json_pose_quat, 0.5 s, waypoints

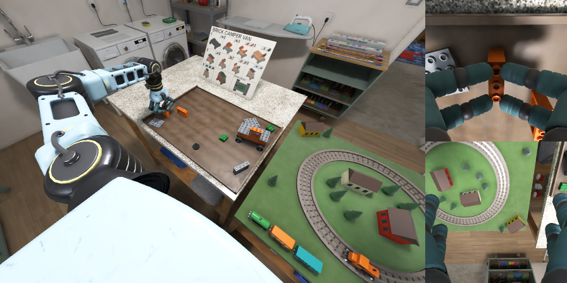R 545 -165 1301, 0 0 -100, 0 100 0, 112, tips 19 -66 131, 19 66 131, -19 66 131, -19 -66 131. L 385 608 917, 0 0 -100, 100 0 0, 6, tips 19 11 108, 19 -11 108, -19 -11 108, -19 11 108. Base. Head 40 53. Camera 110 50 1408, 46 39 -80, 64 -76 0
{"right": {"position": [0.545, -0.165, 1.301], "rotation": [0.000, 0.000, -1.000, 0.001], "gripper": 0.112, "thumb": [0.019, -0.066, 0.131], "index": [0.019, 0.066, 0.131], "middle": [-0.019, 0.066, 0.131], "ring": [-0.019, -0.066, 0.131]}, "left": {"position": [0.385, 0.608, 0.917], "rotation": [0.000, 0.708, 0.706, 0.000], "gripper": 0.006, "thumb": [0.019, 0.011, 0.108], "index": [0.019, -0.011, 0.108], "middle": [-0.019, -0.011, 0.108], "ring": [-0.019, 0.011, 0.108]}, "base": [0.000, 0.000, 0.000], "head": [0.700, 0.919]}

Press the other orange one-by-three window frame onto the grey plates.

{"left": {"position": [0.414, 0.537, 0.988], "rotation": [0.001, 0.695, 0.719, 0.000], "gripper": 0.000, "thumb": [0.019, 0.007, 0.106], "index": [0.019, -0.004, 0.103], "middle": [-0.019, -0.003, 0.103], "ring": [-0.019, 0.004, 0.104]}}
